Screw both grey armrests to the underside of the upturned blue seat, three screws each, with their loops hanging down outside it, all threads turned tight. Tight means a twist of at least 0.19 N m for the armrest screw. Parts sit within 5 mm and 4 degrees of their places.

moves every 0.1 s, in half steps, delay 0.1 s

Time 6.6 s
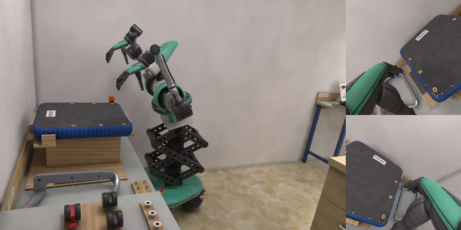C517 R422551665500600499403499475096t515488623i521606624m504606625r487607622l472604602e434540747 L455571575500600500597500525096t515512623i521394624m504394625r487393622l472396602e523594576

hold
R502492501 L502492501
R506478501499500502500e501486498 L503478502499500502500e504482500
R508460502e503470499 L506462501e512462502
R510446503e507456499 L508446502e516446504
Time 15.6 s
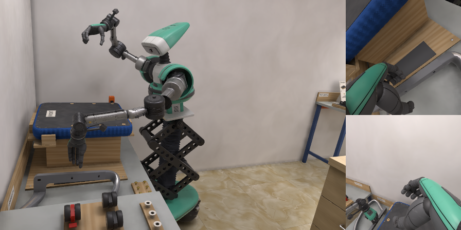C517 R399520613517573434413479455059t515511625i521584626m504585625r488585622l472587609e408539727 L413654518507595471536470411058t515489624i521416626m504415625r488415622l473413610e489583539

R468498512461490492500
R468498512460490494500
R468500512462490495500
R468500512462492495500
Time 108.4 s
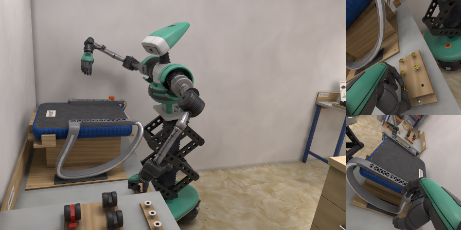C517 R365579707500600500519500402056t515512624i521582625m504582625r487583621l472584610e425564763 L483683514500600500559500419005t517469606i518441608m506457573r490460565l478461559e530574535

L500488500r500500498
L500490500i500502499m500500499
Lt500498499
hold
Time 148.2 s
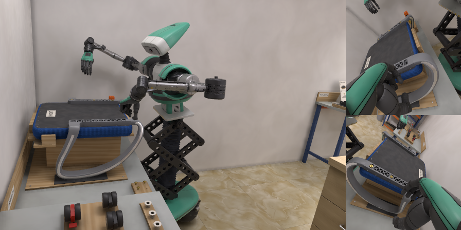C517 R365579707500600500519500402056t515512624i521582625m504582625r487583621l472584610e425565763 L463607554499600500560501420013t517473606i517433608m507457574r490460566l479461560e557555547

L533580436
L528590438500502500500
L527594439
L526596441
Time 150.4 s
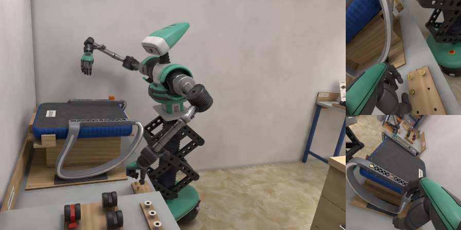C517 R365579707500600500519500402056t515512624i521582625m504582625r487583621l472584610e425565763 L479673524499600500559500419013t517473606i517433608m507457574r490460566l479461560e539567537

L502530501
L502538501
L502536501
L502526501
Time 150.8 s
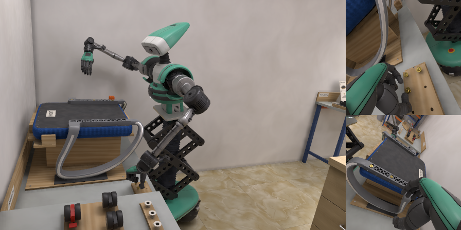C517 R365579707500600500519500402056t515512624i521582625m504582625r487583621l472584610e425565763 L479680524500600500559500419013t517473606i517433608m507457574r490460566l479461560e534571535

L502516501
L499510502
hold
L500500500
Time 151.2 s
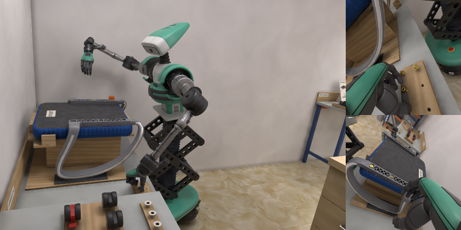C517 R365579707500600500519500402056t515512624i521582625m504582625r487583621l472584610e425565763 L479683525500600500559500419013t517473606i517433608m507457574r490460566l479461560e533572535

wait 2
Lt500497500i500503500
Lt501495500i501505500
Li501505500
Lt500497500i501505500
Li501505500
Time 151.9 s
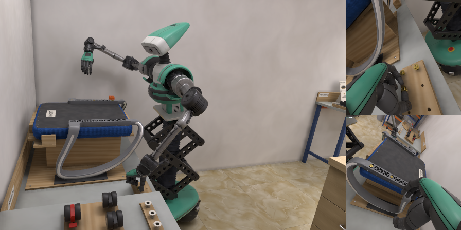C517 R365579707500600500519500402056t515512624i521582625m504582625r487583621l472584610e425565763 L479683525500600500559500419006t518469606i518438608m507457574r490460566l479461560e533572535

Lt500499500i501505500
Lt500498500i500505500
Lt500500499i500501499
Lm500500499r500500498l500500498
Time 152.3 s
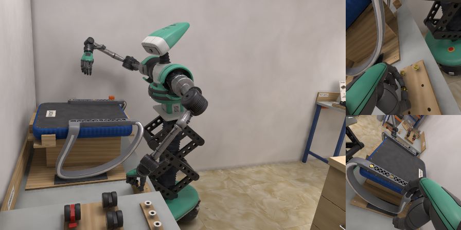C517 R365579707500600500519500402056t515512624i521582625m504582625r487583621l472584610e425565763 L479683525500600500559500419003t518468607i519443609m507457574r490460566l479461560e533572535

L500496500m500500498r500500497
L500488500m500500497l500500498
L500486500t500499500i500501500l500500498
L500490500
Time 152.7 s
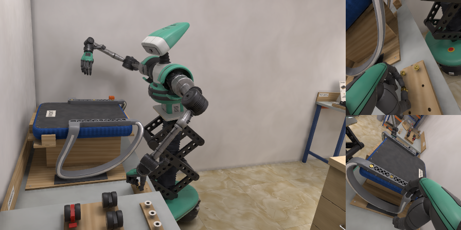C517 R365579707500600500519500402056t515512624i521582625m504582625r487583621l472584610e425565763 L479682525500600500559500419003t517468606i519442608m507457572r490460564l479461558e534571535

Lr499500499
Lt500499500i500502500
Li500502499
hold
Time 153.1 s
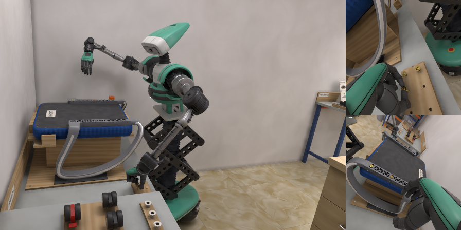C517 R365579707500600500519500402056t515512624i521582625m504582625r487583621l472584610e425565763 L479681524500600500559500419003t518467606i519442608m507457571r490460563l478461556e534571535

L500498500
L500494500
L500484500
L500462504500502500500
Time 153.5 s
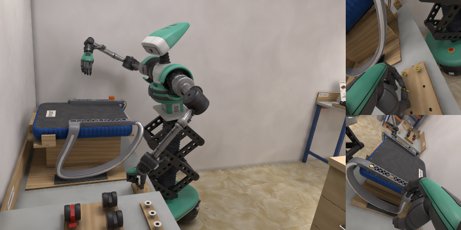C517 R365579707500600500519500402056t515512624i521582625m504582625r487583621l472584610e425565763 L479680524500600500559500419003t518467607i518443608m507457571r490460562l478461556e535570535

L500440509
L498416512500504500500
L497398514500504500500e556472520
L496388516501504498500e556470527
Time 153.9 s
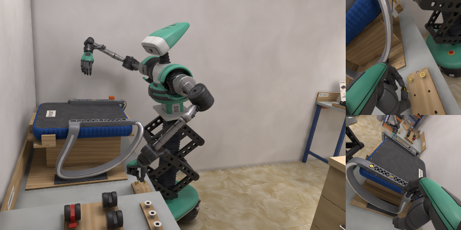C517 R365579707500600500519500402056t515512624i521582625m504582625r487583621l472584610e425565763 L479666526499600500557500418003t518467607i518443608m507457571r490460562l478461556e544564539

L495388518501504498500e550474526
L491392520501504498500
L479392521500502500500
L468402528
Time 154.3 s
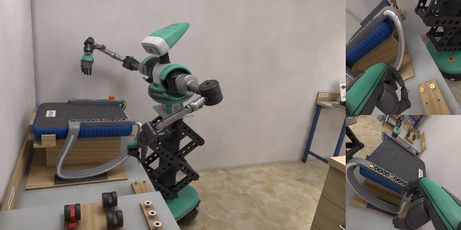C517 R365579707500600500519500402056t515512624i521582625m504582625r487583621l472584610e425564763 L477643530499600500556500417003t518467607i518443608m507457571r490460562l478461556e553559544

L455406532
L444410535500498500500
L438412537500496500500
L437412538501496498500
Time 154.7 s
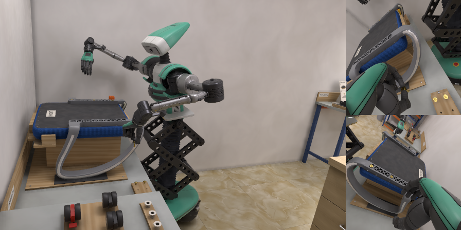C517 R365579707500600500519500402056t515512624i521582625m504582625r487583621l472584610e425565763 L467624537499600499556500417003t518467607i518443608m507457571r490460562l478461556e552558543

L438416537500496500500
L430428534500494500500
L421444531502492501500
L406466525502490501500
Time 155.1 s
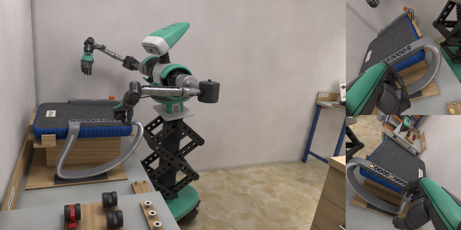C517 R365579707500600500519500402056t515512624i521582625m504582625r487583621l472584610e425565763 L455609543500600499559500419003t518467607i518443608m507457571r490460562l478461556e547560540

L396484522500490500500
L390496521500490500500
L386500519499488502500
L385502518499486502500
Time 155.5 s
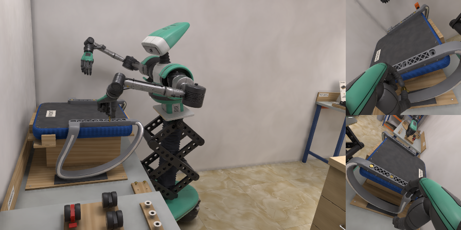C517 R365579707500600500519500402056t515512624i521582625m504582625r487583621l472584610e425565763 L434605548500600500564500423003t518467607i518443608m507457571r490460562l478461556e529565534

L386502519499488502500e401514497
L387502517499488502500
L389502518499488502500
L397506520499488502500
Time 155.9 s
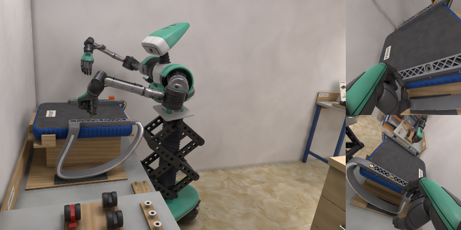C517 R365579707500600500519500402056t515512624i521582625m504582625r487583621l472584610e425565763 L408605552500600501571500430003t518467607i518443608m507457571r490460562l478461556e502569533

L409510523499490502500
L434516525
L455520527497496501500
L476520526
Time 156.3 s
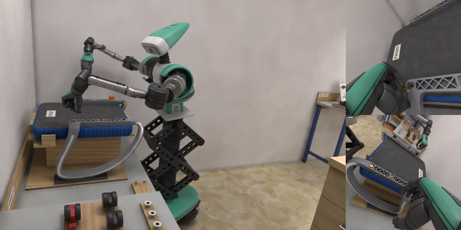C517 R365579707500600500519500402056t515512624i521582625m504582625r487583621l472584610e425565763 L391608557501600501575500434003t518467607i518443608m507457571r490460562l478461556e488570537

L489516519
L497510510
L498504503501500503500
L500500500
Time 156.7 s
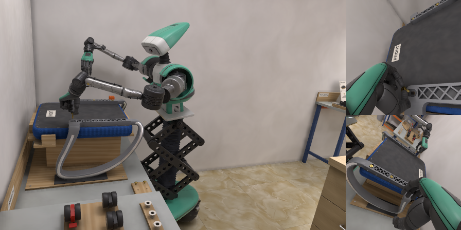C517 R365579707500600500519500402056t515512624i521582625m504582625r487583621l472584610e425565763 L388610560500600500576500435003t518467607i518443608m507457571r490460562l478461556e487571538

hold
hold
hold
L502502501497500498500
L502506501496500495500
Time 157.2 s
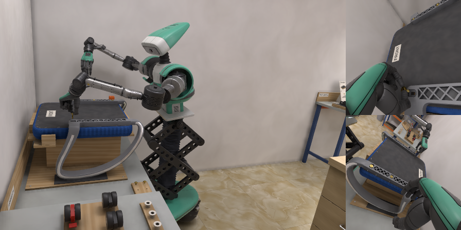C517 R365579707500600500519500402056t515512624i521582625m504582625r487583621l472584610e425565763 L388610560499600500576501435003t518467607i518443608m507457571r490460562l478461556e487571538

L502512501495500493500
L503516499495500493500
L503514499494500494500e495492502
L502510501
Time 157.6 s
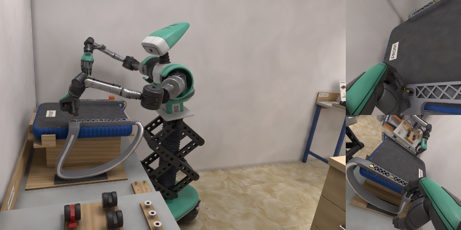C517 R365579707500600500519500402056t515512624i521582625m504582625r487583621l472584610e425565763 L389613560504600497575495435003t518467607i518443608m507457571r490460562l478461556e486571538

hold
hold
hold
L501500498501500498500
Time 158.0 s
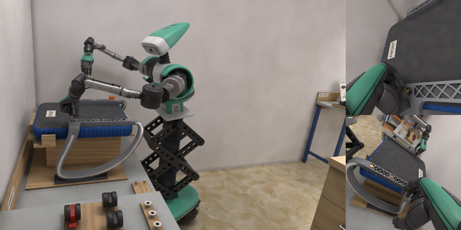C517 R365579707500600500519500402056t515512624i521582625m504582625r487583621l472584610e425565763 L389614560505600495575493435003t518467607i518443608m507457571r490460562l478461556e485570538

L501502498
L500504500
L500508500
L500512500
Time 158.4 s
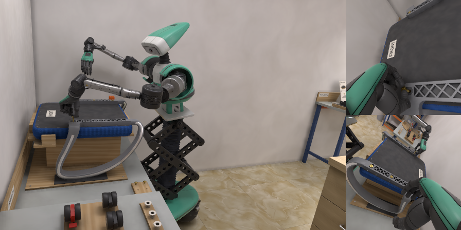C517 R365579707500600500519500402056t515512624i521582625m504582625r487583621l472584610e425565763 L389615560506600496575493435003t518467607i518443608m507457571r490460562l478461556e485571539

L500514500
L500514500
L501512498
L501508498
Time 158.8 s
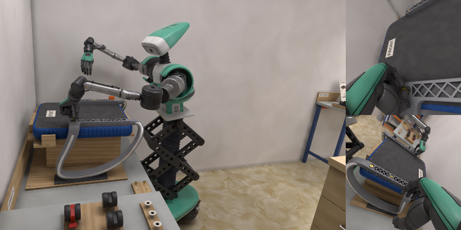C517 R365579707500600500519500402056t515512624i521582625m504582625r487583621l472584610e425565763 L389618560506600496575493435003t518467607i518443608m507457571r490460562l478461556e485572539

L503504499
L502502501
hold
hold
hold
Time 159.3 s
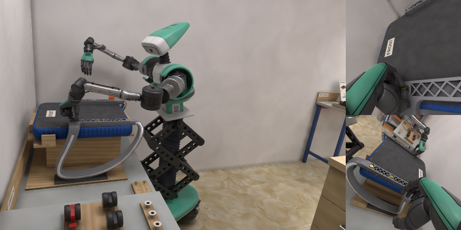C517 R365579707500600500519500402056t515512624i521582625m504582625r487583621l472584610e425565763 L389619560506600496575493435003t518467607i518443608m507457571r490460562l478461556e485572539

Li500501500
Li500501500
Lt500501500i500499500
Lt500502501i500498500
Lt500504501i500497499
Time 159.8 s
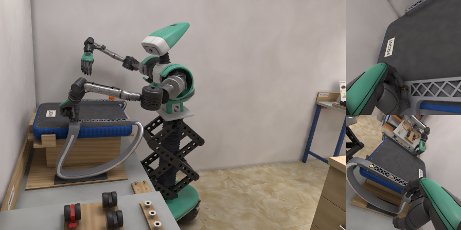C517 R365579707500600500519500402056t515512624i521582625m504582625r487583621l472584610e425565763 L389619560506600496575493435003t518468607i518442608m507457571r490460562l478461556e485572539

Lt500505501i499493500m500500501r500500501l500500501
Lt500504499i499493500m500500502r500500502l500500502
Lt500502499m500500503
Lr500500502
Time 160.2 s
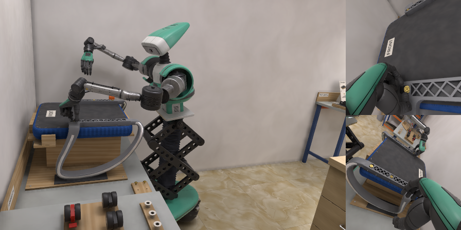C517 R365579707500600500519500402056t515512624i521582625m504582625r487583621l472584610e425565763 L389619560506600496575493435012t518473607i518435608m507457572r490460564l478461558e485572539

Li500499500l501500501
Lr500500501
Ll501500501
Lr500500501
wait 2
L503496499
L505492498
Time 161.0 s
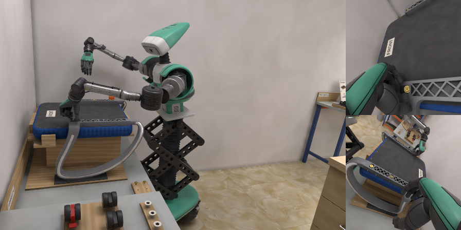C517 R365579707500600500519500402056t515512624i521582625m504582625r487583621l472584610e425565763 L389619560506600496575493435013t518473607i517434608m507457574r490460566l479461559e485572539

L518492496
L528494495
L533498493
L532500492
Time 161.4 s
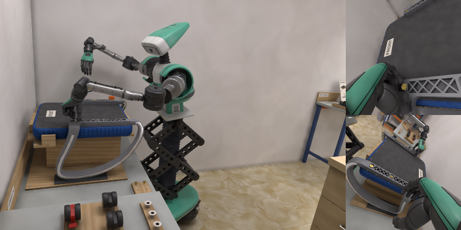C517 R365579707500600500519500402056t515512624i521582625m504582625r487583621l472584610e425565763 L393617559506600496575493435013t518473607i517434608m507457574r490460566l479461559e488572537

L522504494
L509504496
L500502496
L495500497
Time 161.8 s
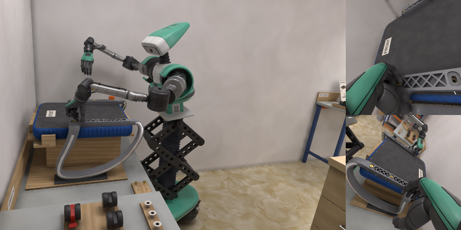C517 R365579707500600500519500402056t515512624i521582625m504582625r487583621l472584610e425565763 L397618558506600496575493435013t518473607i517434608m507457574r490460566l479461559e493572536

L492500498
L490498497
L493498496
L495498497
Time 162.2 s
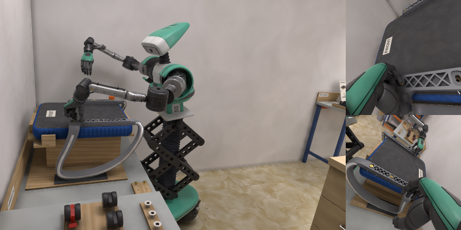C517 R365579707500600500519500402056t515512624i521582625m504582625r487583621l472584610e425565763 L395618557506600496575493435013t518473607i517434608m507457574r490460566l479461559e491572536

L495498497
L493498496
L493500496
L493500496
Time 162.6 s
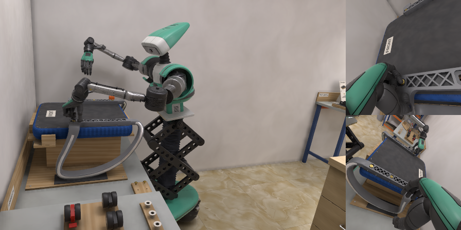C517 R365579707500600500519500402056t515512624i521582625m504582625r487583621l472584610e425565763 L394618557506600496575493435013t518473607i518434608m507457574r490460566l479461559e490572537

L493500496
L494498499
L496498500
L496498500
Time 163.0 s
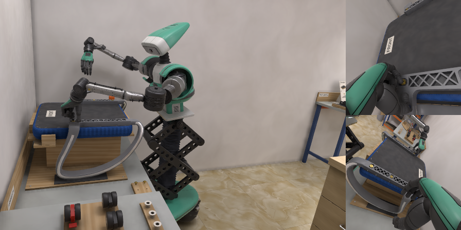C517 R365579707500600500519500402056t515512624i521582625m504582625r487583621l472584610e425565763 L393618556506600496575493435013t518473607i518434608m507457574r490460566l479461559e489572537

hold
hold
L501500498
hold
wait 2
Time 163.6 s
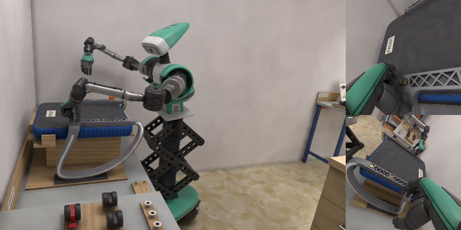C517 R365579707500600500519500402056t515512624i521582625m504582625r487583621l472584610e425565763 L392618556506600496575493435013t518473607i518434608m507457574r490460566l479461559e488572537

L500490500
L502478501
L507462499
L520454497500502500500
L544458495502504501500e538480485
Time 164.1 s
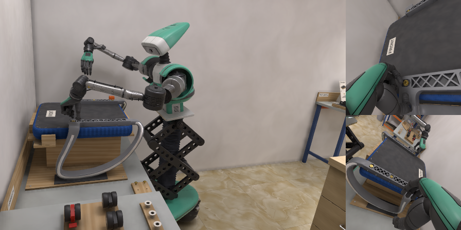C517 R365579707500600500519500402056t515512624i521582625m504582625r487583621l472584610e425565763 L393613556506600496575493435013t518473607i518434608m507457574r490460566l479461559e490570537

L568468492502506501500
L594484488502508501500
L608492487503512502500
L615498486503512502500
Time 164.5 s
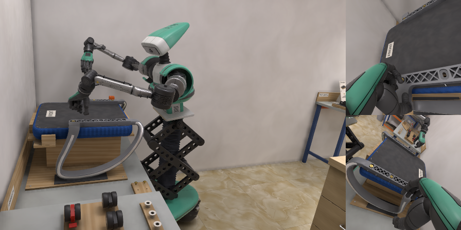C517 R365579707500600500519500402056t515512624i521582625m504582625r487583621l472584610e425565763 L408607554504600496572495431013t518473607i518434608m507457574r490460566l479461559e506568533

L618498486503512502500
L617498487503512502500
L615498486504512500500
L615500486504512500500
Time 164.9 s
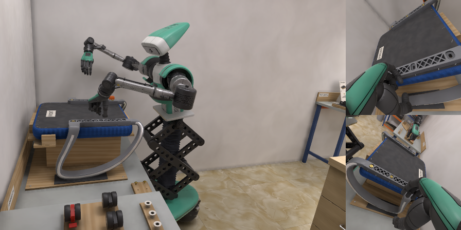C517 R365579707500600500519500402056t515512624i521582625m504582625r487583621l472584610e425565763 L428607552501600498567497426013t518473607i518434608m507457574r490460566l479461559e524566533

L615502486503512502500
L612510485502510501500
L603522484503508499500e588484543
L590546482503506499500e567488540
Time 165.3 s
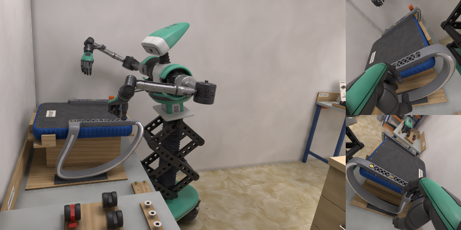C517 R365579707500600500519500402056t515512624i521582625m504582625r487583621l472584610e425565763 L454608549499600499561499421013t518473607i518434608m507457574r490460566l479461559e550559542

L577566481e556488536
L571582480501502498500e542488531
L565586479
L564592481
